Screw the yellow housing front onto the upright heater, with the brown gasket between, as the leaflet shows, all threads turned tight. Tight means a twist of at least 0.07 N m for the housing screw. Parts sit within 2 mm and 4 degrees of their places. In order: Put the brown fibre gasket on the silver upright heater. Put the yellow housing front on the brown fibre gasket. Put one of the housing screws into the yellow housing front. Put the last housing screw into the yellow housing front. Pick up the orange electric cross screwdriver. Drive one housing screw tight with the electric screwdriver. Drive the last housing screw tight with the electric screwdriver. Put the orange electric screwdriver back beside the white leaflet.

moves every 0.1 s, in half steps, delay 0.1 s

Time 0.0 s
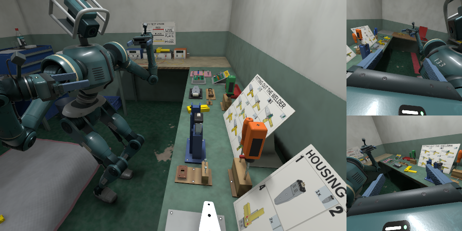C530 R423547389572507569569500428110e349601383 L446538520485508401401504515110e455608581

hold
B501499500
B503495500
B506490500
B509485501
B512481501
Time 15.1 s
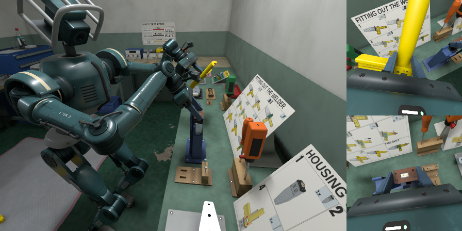C530 R525588397562578491487499401061e452571343 L533569455570562463438527427037e476580532

R500500500500500500513
hold
hold
hold
R497490500 L499494490497498497500
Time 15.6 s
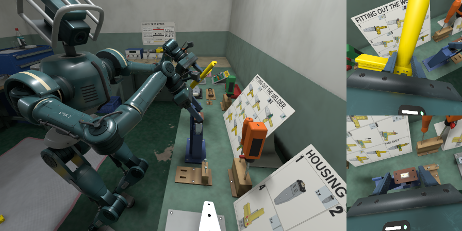C530 R525588397562578491487499401074e452571343 L533569455570562463438527427037e476580532

R490474501 L496482471493494492500
R480458496502498499500 L489470448488488486500
R471450485500492497500 L486460430484484482500
R465454469500484494494 L484452418479482479500
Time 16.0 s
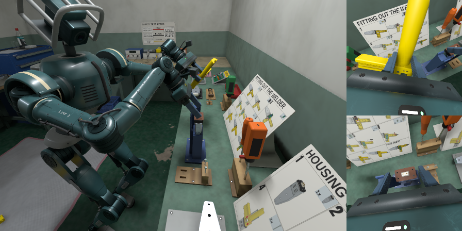C530 R523583397562578492487500401074e452568342 L532566449574556464442527423037e479580527

R461464452502474490500 L483452414477482477500
R459472440505468488493 L482460412477482477500e536494413
R458474433505466488500 L482470412476482476500e530476421
R460478439504470489496 L483480419479482476500e528444447
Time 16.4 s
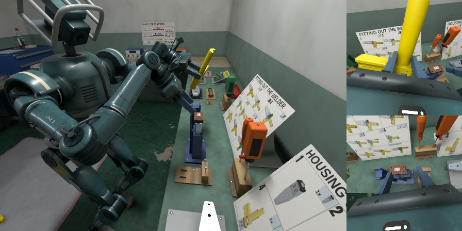C530 R515575388567574504504502400064e443569328 L529556431587538467458522412037e488580509

R464482449502474490500 L486490430483486480500e525400468
R469482455502476490495 L487498440484488485500e519374470
R466482452502474490500 L487504440483486483500e509360452
R463480445502472490500 L485510431481484482500e499364419
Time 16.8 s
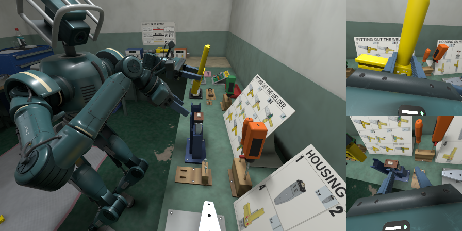C530 R507570376570568521525503403055e428572315 L526554415595520474471514405037e493562499

R459478440504470489496 L485514431481484482500e489394399
R456476437504468489500 L486518435481484482500e482430391
R453476437504466489496 L486518451485488486500e482462409
R455476436504466489500 L492520473492494494500e489484451
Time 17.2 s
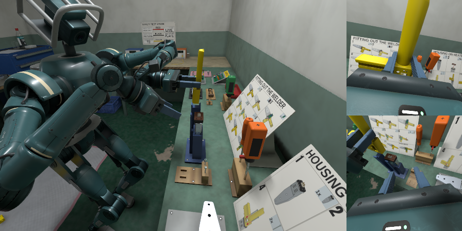C530 R498566364569562538546503411051e410573305 L523556401599502484484504401037e492539479

R457478442504470489497 L498520491e494492481
R465482454502474490500 Le496490495
R477486467502482493500 L500504500
R490494485
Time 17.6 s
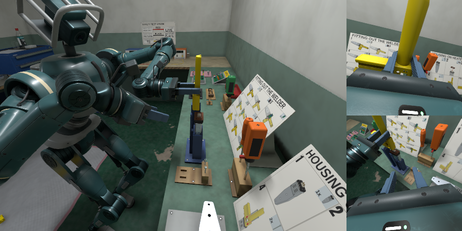C530 R490561351563555554565501424044e396573301 L522560397599499487487501401037e490536472

R497500497500498500500
hold
hold
hold
L500512500e495488494
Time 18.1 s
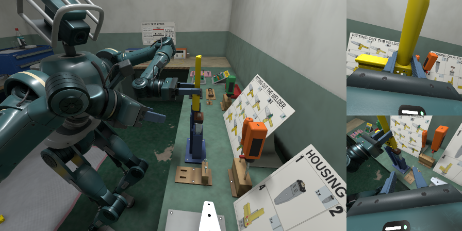C530 R488560349562554557567500426044e394573301 L522560397599499487487501401037e490536472

L500524500500500503500e491482487
L500528500e493486485
L500526500e495494488
L500522500e495496488
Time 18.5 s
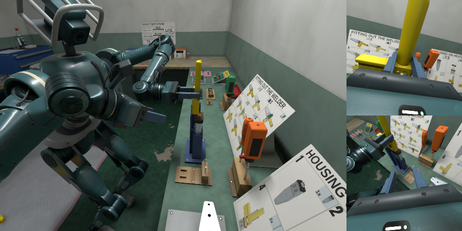C530 R488560349562554557567500426044e394573301 L522565397599500487487501401037e489534470

L500520500e495496488
L500518500e495494488
L500516500e495496488
L500510500e498498494
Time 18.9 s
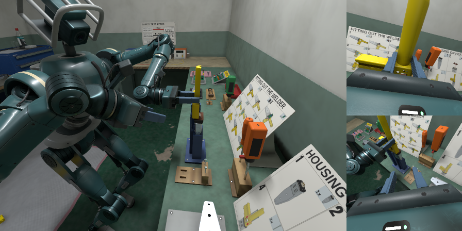C530 R488560349562554557567500426044e394573301 L522569397599500487487501401037e488533468

Le499502496
hold
hold
L499500498500500500519
hold
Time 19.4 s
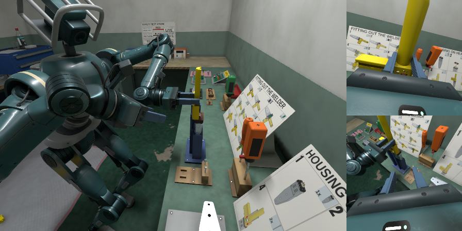C530 R488560349562554557567500426044e394573301 L522570397599500487487501401037e487533467

hold
hold
L497500503
L480500504e492486491
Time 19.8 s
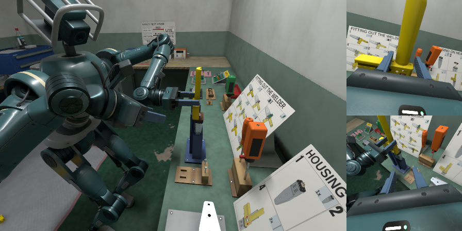C530 R488560349562554557567500426044e394573301 L522570397599500487487501401056e487533466

L461502504498500501497e482470479
L443508499500502503500e473464465
L435518490502502509487e468466457
L444536475504504520500e468474454
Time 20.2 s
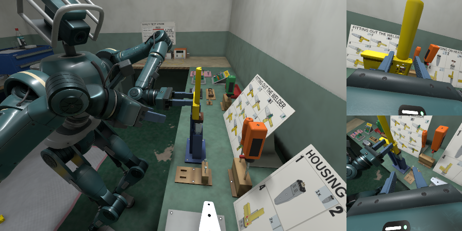C530 R488560349562554557567500426044e394573301 L514571398599501486486500401053e484528462

L457552460506506532486e478490463
L469560452507506536500
L474562449509508537491
L484564445509508537500
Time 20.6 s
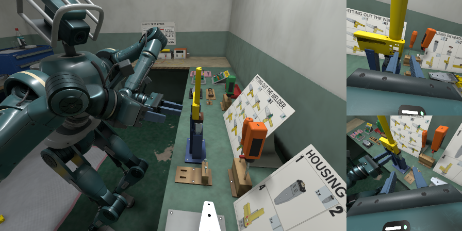C530 R488560349562554557567500426044e394573301 L505581390596521483483502402031e480526454

L497564444507508536500
L511562443507510536500
L521560442507510536500
L528560444507508536500
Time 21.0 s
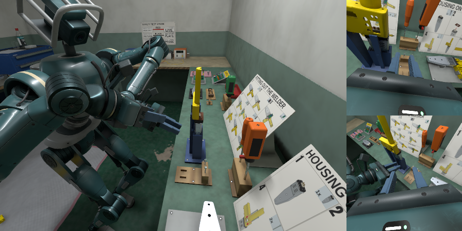C530 R488560349562554557567500426044e394573301 L504594378586547480476502403024e482534451

L533560447507508536500
L536554453505508527500
L537548463503506519500
L531540475502504509500
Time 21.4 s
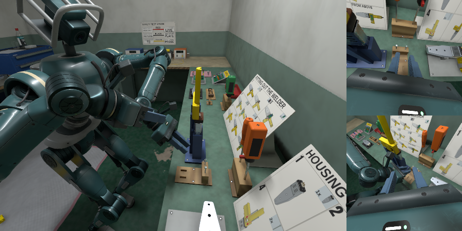C530 R488560349562554557567500426044e394573301 L510607367571568479471500404024e483544448

L526528488
L520518496500500500500
L511510498
L506506498
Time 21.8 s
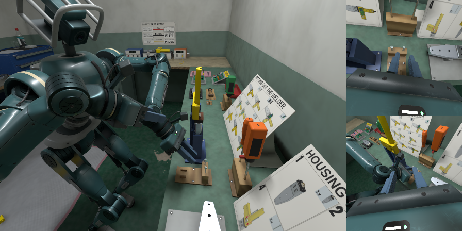C530 R488560349562554557567500426044e394573301 L516613363567571479470500405024e483550446

L504504499e497496497
hold
hold
hold
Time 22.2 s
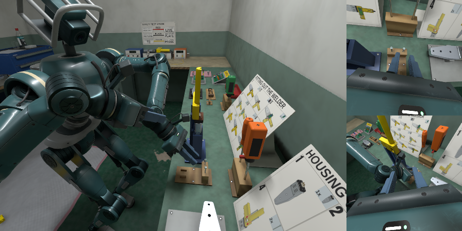C530 R488560349562554557567500426044e394573301 L517614363567571479470500405024e483550446

L511512498500500500497
L523524496500500500496
L529532494
L529532494
